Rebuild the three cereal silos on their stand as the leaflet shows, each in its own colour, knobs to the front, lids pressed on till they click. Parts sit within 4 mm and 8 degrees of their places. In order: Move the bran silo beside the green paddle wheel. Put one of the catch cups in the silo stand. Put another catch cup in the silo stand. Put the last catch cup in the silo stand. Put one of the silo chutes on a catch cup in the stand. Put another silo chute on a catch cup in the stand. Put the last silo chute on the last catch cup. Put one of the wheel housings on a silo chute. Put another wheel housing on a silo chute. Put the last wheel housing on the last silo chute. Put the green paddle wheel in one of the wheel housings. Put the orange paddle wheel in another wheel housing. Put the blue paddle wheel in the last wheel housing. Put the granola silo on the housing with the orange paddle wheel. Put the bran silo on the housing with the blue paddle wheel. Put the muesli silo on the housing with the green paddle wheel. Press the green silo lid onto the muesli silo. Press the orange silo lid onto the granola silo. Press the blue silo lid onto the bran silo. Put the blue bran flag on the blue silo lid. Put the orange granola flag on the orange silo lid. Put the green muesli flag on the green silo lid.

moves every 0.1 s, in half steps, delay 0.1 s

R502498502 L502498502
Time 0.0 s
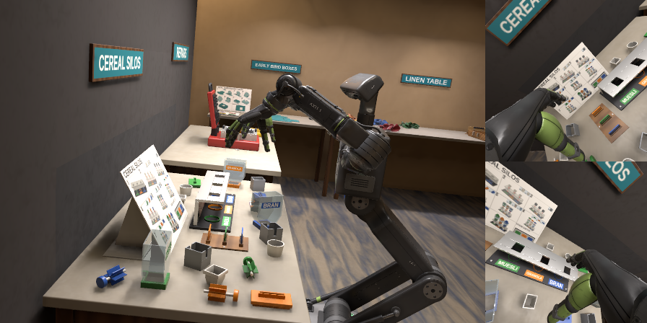C513 R520571680499600500402500520096t515488623i521606624m504606625r487607622l472604602e559535751 L509563588500600501598500480096t515512623i521394624m504394625r487393622l472396602e591550553

R502494502 L502492502
R502482502e499484496 L502482502e500486500
R504466501e498466498 L504466503e498474498
R504454501e498454498 L504452503e500460498
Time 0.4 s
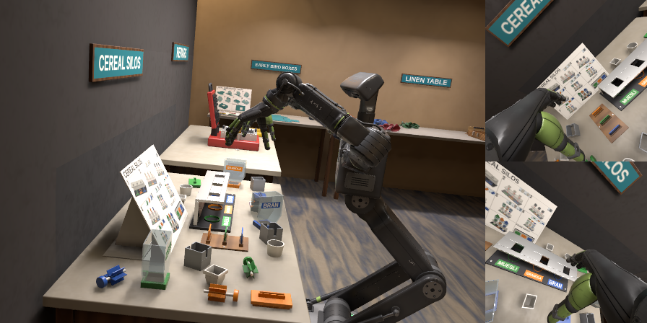C513 R520568680500600500402500520096t515488623i521606624m504606625r487607622l472604602e559534751 L509561588501600501598500480096t515512623i521394624m504394625r487393622l472396602e591549553

R502448502e501452496 L502446502e500450502
R502446502e503452496 L502444502e502450502
R502452502e501456496 L502452502e500458500
R504456503e499458496 L502456500e500462500
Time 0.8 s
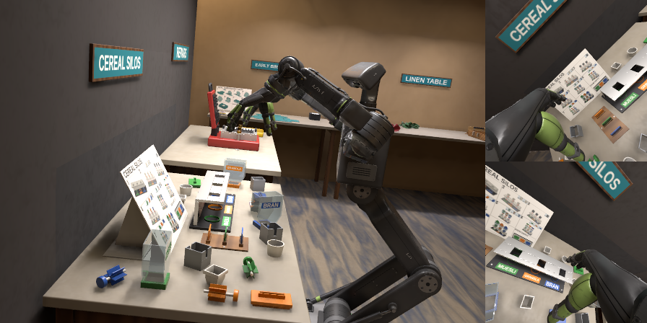C513 R520557680500600500402500520096t515488623i521606624m504606625r487607622l472604602e560524750 L509549588501600501598500480096t515512623i521394624m504394625r487393622l472396602e592538553

R504458503e498460498 L502458500e500462498
R502454500e501456496 L504454503e500460500
R502456502e501458496 L504454503e500462500
R504464503e498464498 L504462503e498468498
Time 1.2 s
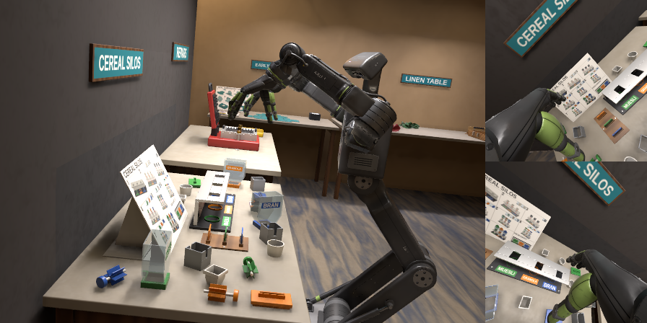C513 R520548680500600500402500520096t515488623i521606624m504606625r487607622l472604602e560514750 L509540588501600501598500480096t515512623i521394624m504394625r487393622l472396602e592529553

R504478503e496472499 L502476502e497482495
Le499496496
hold
L504498501
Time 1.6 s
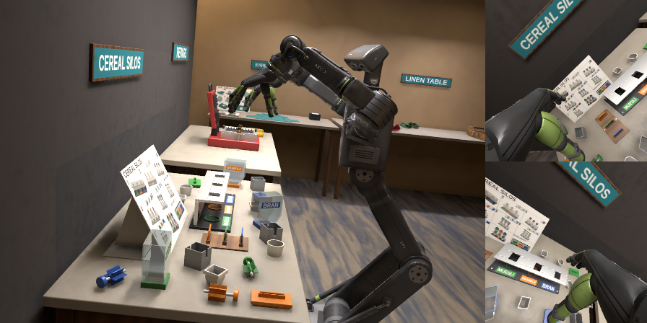C513 R520545680500600500402500520096t515488623i521606624m504606625r487607622l472604602e559508751 L509537588501600501598500480096t515512623i521394624m504394625r487393622l472396602e591524553

hold
hold
E495500
E474498
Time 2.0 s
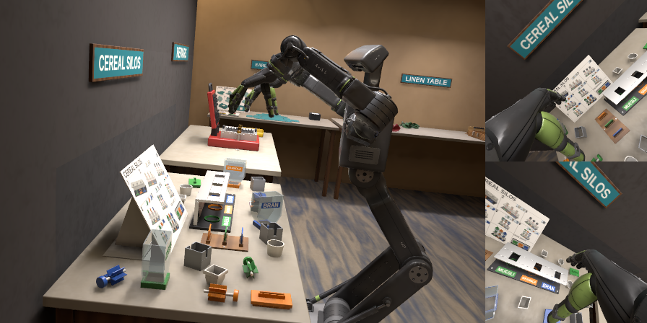C513 R520545680500600500402500520096t515488623i521606624m504606625r487607622l472604602e559508751 L509536588501600501598500480096t515512623i521394624m504394625r487393622l472396602e591524553

E447496
E427495
E427495
E448497
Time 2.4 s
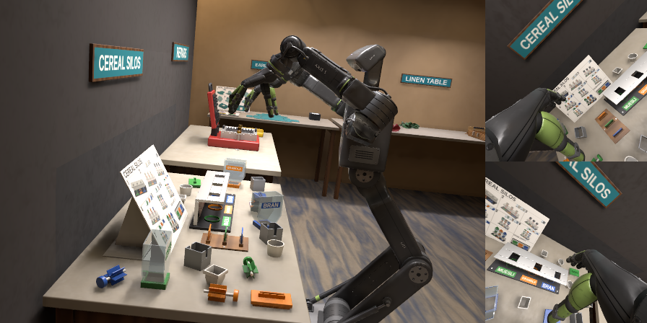C513 R520545680500600500402500520096t515488623i521606624m504606625r487607622l472604602e559508751 L509536588501600501598500480096t515512623i521394624m504394625r487393622l472396602e591524553

hold
hold
hold
hold
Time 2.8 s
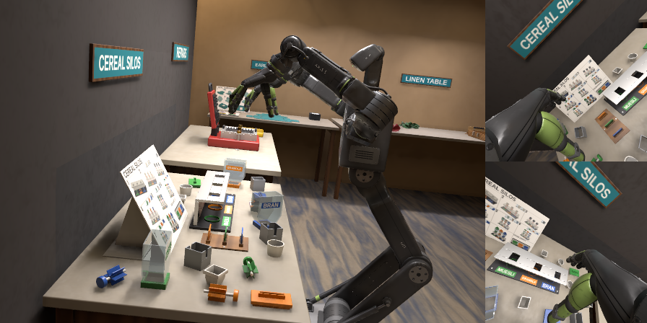C513 R520545680500600500402500520096t515488623i521606624m504606625r487607622l472604602e559508751 L509536588501600501598500480096t515512623i521394624m504394625r487393622l472396602e591524553

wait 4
L504498499
L505498495502498500500
L504500491502496500500e505508497
L506500489502494502500e507508496
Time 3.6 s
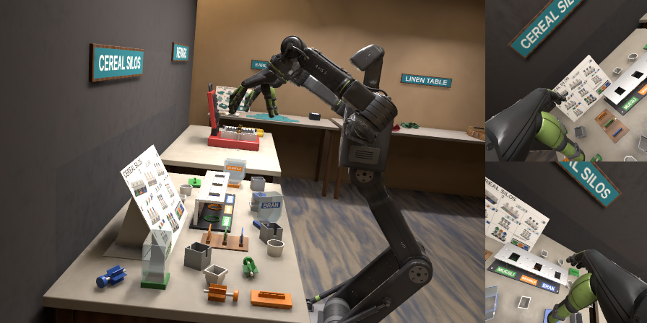C513 R520545680500600500402500520096t515488623i521606624m504606625r487607622l472604602e559508751 L509537587501600502598499481096t515512623i521394624m504394625r487393622l472396602e591525553

L507500486504494501500e507516494
L507504484504494499500e503522493
L507508482506492499500e503520495
L507508482506492499500e503522495
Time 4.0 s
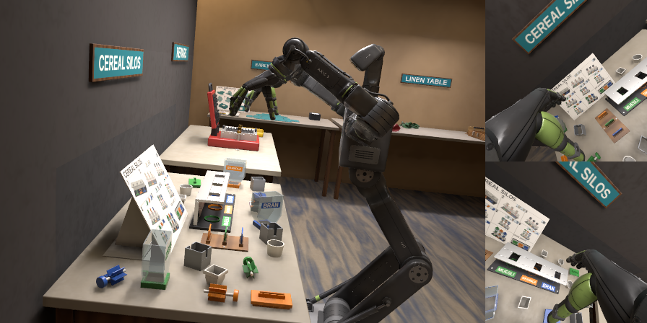C513 R520544680500600500402500520096t515488623i521606624m504606625r487607622l472604602e559508751 L510538584501600505599500485096t515512623i521394624m504394625r487393622l472396602e593528552

L505508485506492499500e501528494
L503508485508494498500e497528495
R502498502 L502510489508494498500e495526497
L500512492506494499500e493528497
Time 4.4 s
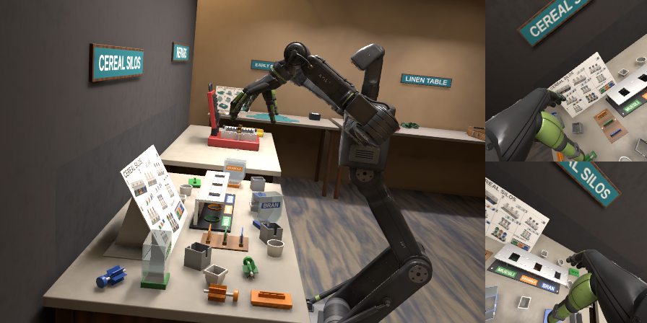C513 R520544680500600500402500520096t515488623i521606624m504606625r487607622l472604602e559508751 L510541580501599511600500491096t515512623i521394624m504394625r487393622l472396602e593533550

L499512496505494497500e487528498
L496510501505496497500e484526499
L493508506505498497500e480524502
L494504509505498497500e478522502
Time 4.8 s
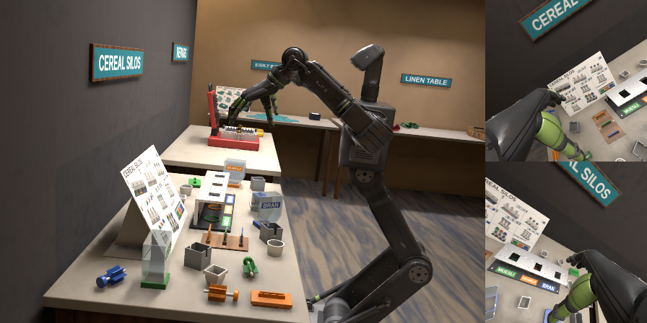C513 R520544680500600500402500520096t515488623i521606624m504606625r487607622l472604602e559508751 L509544580503599516600498494096t515512623i521394624m504394625r487393622l472396602e590539550

L490502512e476518505
L489500517e475516505
Re499498496 L488494519500500500500e473506508
L488490521e471502510
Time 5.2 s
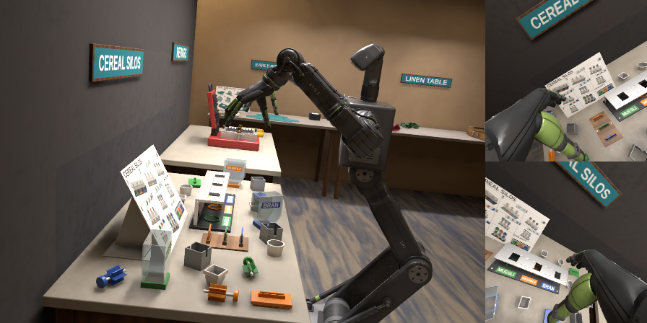C513 R520544680500600500402500520096t515488623i521606624m504606625r487607622l472604602e559508751 L507544582504598518600497495096t515512623i521394624m504394625r487393622l472396602e585543551

Re501500496 L486484523498500498500e467496511
L489482525496500499500e470492512
L490476522494500501500e472486514
L490474522492500502500e476480513
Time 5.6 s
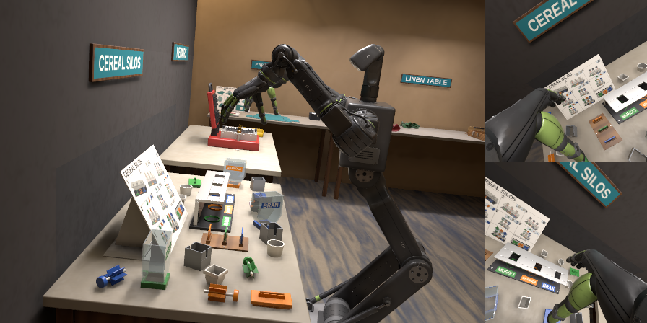C513 R520545680500600500402500520096t515488623i521606624m504606625r487607622l472604602e559508751 L503542587505599515600496495096t515512623i521394624m504394625r487393622l472396602e578543553

L494474520492500502500e478482511
L495472517493498504500e482482510
L497474515492498502500e484480509
L498472513492498502500e487478509
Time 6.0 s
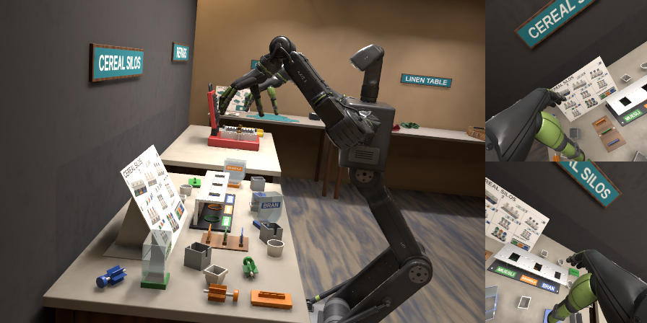C513 R520544680500600500402500520096t515488623i521606624m504606625r487607622l472604602e560508751 L501537590503599510600497496096t515512623i521394624m504394625r487393622l472396602e573539556

L500472510493498504500e487478509
L502474510493498504500e495482505
L502478508492498502500e495482505
L503480505494496501500e495486505
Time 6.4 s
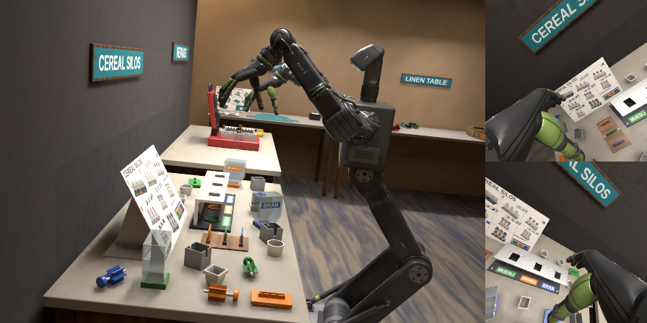C513 R520544680500600500402500520096t515488623i521606624m504606625r487607622l472604602e560508751 L501531592502600504600499498096t515512623i521394624m504394625r487393622l472396602e571534557

L503484505496498503500e495488505
L503488504496498503500e498492502
L502490502
L503494504498500500500
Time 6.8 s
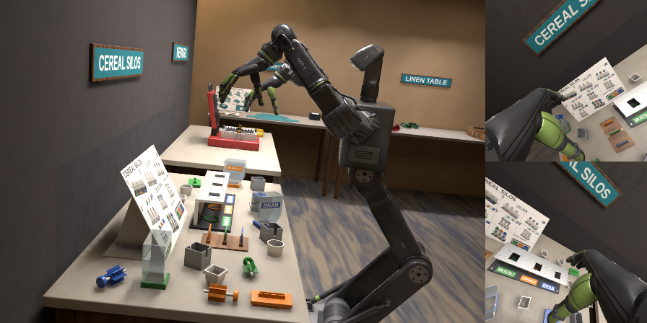C513 R520544680500600500402500520096t515488623i521606624m504606625r487607622l472604602e560508751 L501529592500600501600500500096t515512623i521394624m504394625r487393622l472396602e570531558

hold
hold
L504498501
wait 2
Li501500500r500508501l500501501
Li502500500m501500500r500538496l502520507
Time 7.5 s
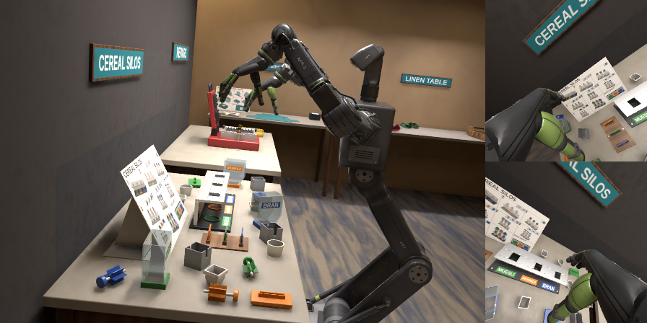C513 R520544680500600500402500520096t515488623i521606624m504606625r487607622l472604602e559508751 L501529592500600500600500500096t515512623i521394624m504394625r487393622l472396602e570531558

Lm502500500r502562471l505552498
Li502500500r502552451l507561471
Lr503524452l505539452
Ll502512465
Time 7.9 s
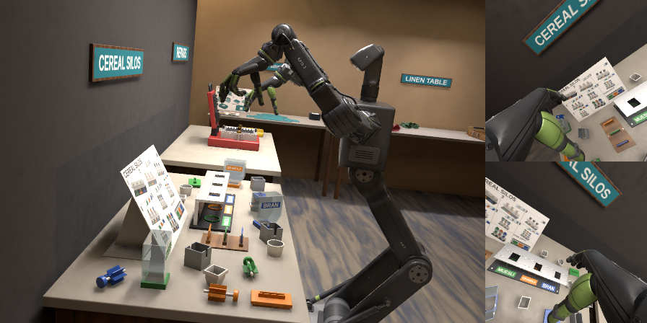C513 R520544680500600500402500520096t515488623i521606624m504606625r487607622l472604602e559508751 L501529592500600500600500500096t515512623i524395624m506394625r490459583l478458587e570531558

Ll500500484
Ll500499495
R503488504 L506502509500502500500t500489501i500515501m500512500
R503470504e513474495 L509510523500508500500t500488501
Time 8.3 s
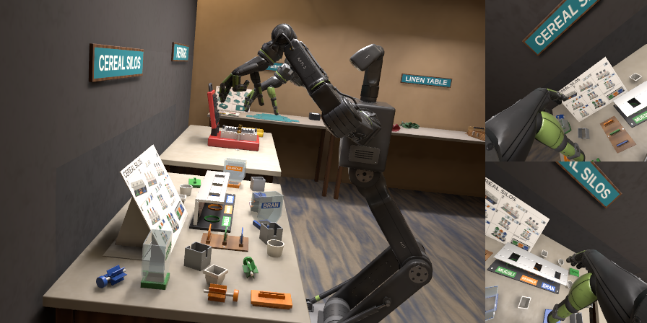C513 R520544680500600500402500520096t515488623i521606624m504606625r487607622l472604602e559508751 L501529592500600500600500500096t515512623i524396625m506394625r490460567l478461561e570531558

R502446502e522458489 L515526546500518500500t500487501i500512500m500512500
R504420501e533446483 L525544572500530500500t500495500m500505500
R504418501e535448483 L531556590500538500500t500495500i500502500m500505500
R504434501e525464485 L533562600500542500500t500496500i500502500m500502500r500500499l501500499
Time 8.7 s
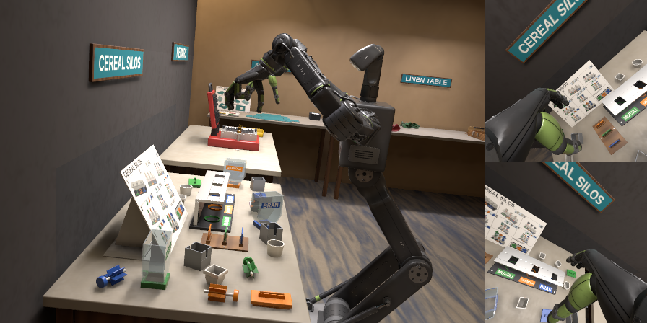C513 R520531680500600500402500520096t515488623i521606624m504606625r487607622l472604602e564500749 L504537604500600500598499483073t515498624i524411625m506408625r490460566l478461560e571533557

R502460502 L534566605502544500500t500487500i499507500m500506499r500500497l501500498
L532568608502544500500t500495500i500502500m500503500r500500499l500500499
L532566606502544502500t500502500i500498500m501500500r500500501
L534566605502544502500l500500501
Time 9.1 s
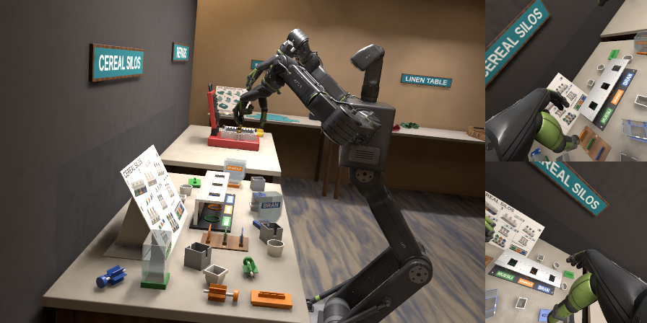C513 R520524680500600500402500520096t515488623i521606624m504606625r487607622l472604602e568495747 L511552626500600499588499452060t515489625i524415625m506413625r490460565l479461559e570536557

L536566605502544500500m500499500e469500519
L536568607500544500500
L534566607500544502500
L532568606502544500500
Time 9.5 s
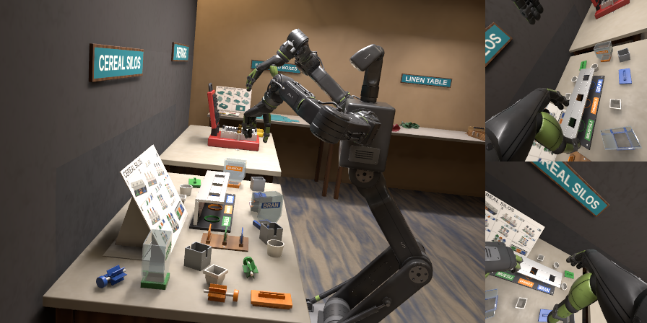C513 R520525680500600500402500520096t515488623i521606624m504606625r487607622l472604602e568495747 L518567648500600499567499426067t515494625i524412625m506412625r490460566l479461560e563537561

L532568606502544500500
L534568605502544502500
L536566605502542502500e434518568
L534566605502542500500
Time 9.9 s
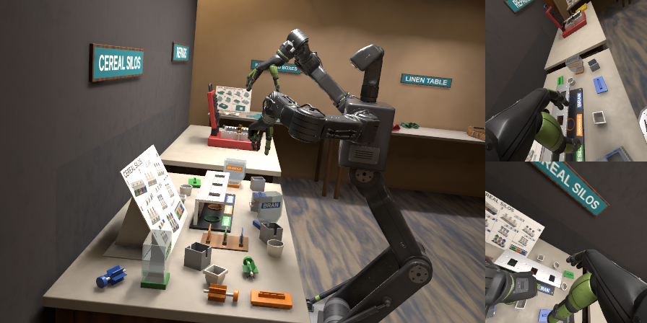C513 R520525680500600500402500520096t515488623i521606624m504606625r487607622l472604602e568495747 L525582671500600500539500408067t515494625i524412625m506412625r490460566l479461560e549540573

R505496503 L532568606500544502500
L532570606500544502500
L533566601502542502500
L532562596502538502500e462536595
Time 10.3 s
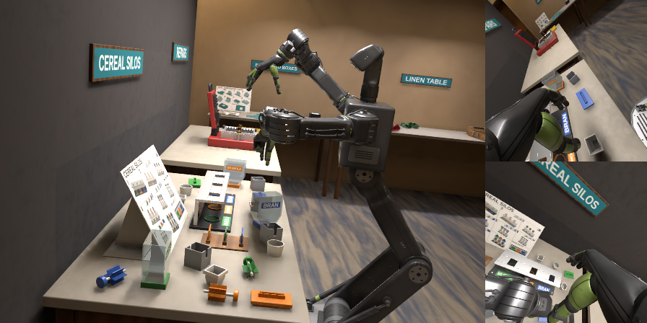C513 R520524680500600500402500520096t515488623i521606624m504606625r487607622l472604602e568495747 L531597693500600499507499400067t515494625i524412625m506412625r490460566l479461560e535547591

L524550579502532502500
L517534556500522502500
L510518531500512500500
L504504511
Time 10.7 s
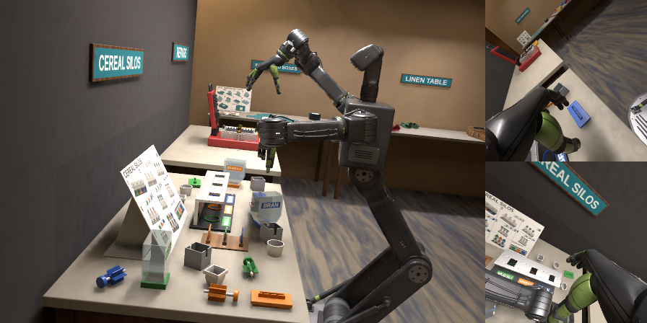C513 R520524680500600500402500520096t515488623i521606624m504606625r487607622l472604602e568495747 L536607708500600499486499401067t515494625i524412625m506412625r490460566l479461560e529554609

hold
hold
hold
hold
